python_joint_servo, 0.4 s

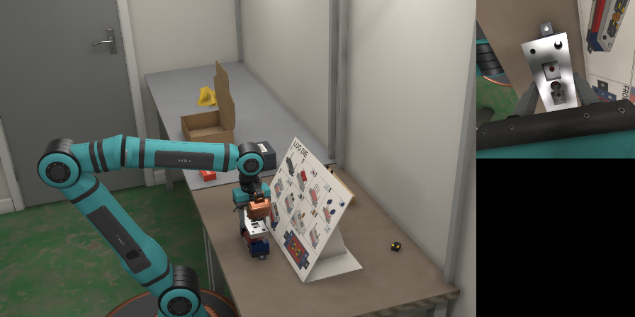R joints -7 -33 133 0 80 81, 321 30 88, 0 0 -100, 96 28 0, 58. Base. Camera 360 -1512 1108, -4 89 -46, 100 1 -6
arm.servo_j([-0.115, -0.576, 2.323, -0.001, 1.397, 1.406])
arm.gripper.move(0.058)
base.move(0.000, 0.000, 0.000)

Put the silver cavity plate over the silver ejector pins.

arm.servo_j([-0.117, -0.573, 2.333, -0.001, 1.385, 1.408])
arm.gripper.move(0.048)
